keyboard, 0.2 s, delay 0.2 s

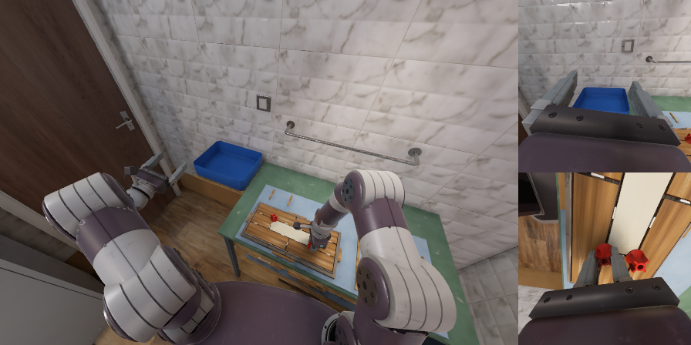R 234 753 318, 0 100 0, 4 0 100, 26. L -326 423 491, 34 -7 94, 92 21 -32, 94. Base. Camera 823, 0 70 72, 100 0 0

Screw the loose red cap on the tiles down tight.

R> d1 e23 x26
